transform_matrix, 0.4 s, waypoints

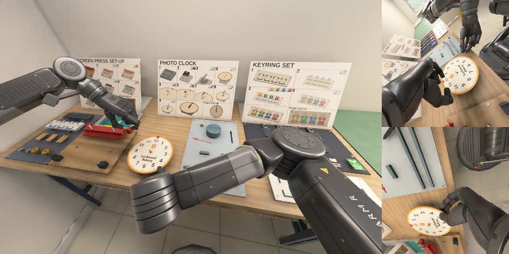R 363 163 858, 75 55 -37, -28 -24 -93, 10, tips 15 34 124, 23 59 125, 6 59 125, -10 40 65, -21 39 59. L 467 311 939, 0 -3 -100, -1 100 -3, 18, tips 17 -24 106, 17 -70 108, 6 -43 74, -10 -40 66, -21 -40 59. Base. Head 10 32. Camera 174 19 1254, 72 14 -68, 17 -99 -3
right matrix: 0.597 -0.279 0.753 0.363 -0.802 -0.244 0.545 0.163 0.031 -0.929 -0.369 0.858; gripper: 0.010; thumb: 0.015 0.034 0.124; index: 0.023 0.059 0.125; middle: 0.006 0.059 0.125; ring: -0.010 0.040 0.065; little: -0.021 0.039 0.059
left matrix: -1.000 -0.005 -0.004 0.467 -0.005 0.999 -0.032 0.311 0.004 -0.032 -0.999 0.939; gripper: 0.018; thumb: 0.017 -0.024 0.106; index: 0.017 -0.070 0.108; middle: 0.006 -0.043 0.074; ring: -0.010 -0.040 0.066; little: -0.021 -0.040 0.059
base: 0.000 0.000 0.000
head: 0.173 0.559

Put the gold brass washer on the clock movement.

right matrix: 0.810 -0.231 0.539 0.389 -0.587 -0.330 0.740 0.102 0.007 -0.915 -0.403 0.904; gripper: 0.009; thumb: 0.015 0.035 0.124; ring: -0.010 0.040 0.066; little: -0.021 0.039 0.060
left matrix: -1.000 -0.023 -0.004 0.468 -0.022 0.999 -0.033 0.302 0.005 -0.033 -0.999 0.937; gripper: 0.010; thumb: 0.017 -0.031 0.104; index: 0.018 -0.062 0.105; middle: 0.006 -0.043 0.072; ring: -0.010 -0.040 0.064; little: -0.022 -0.040 0.058
head: 0.172 0.559
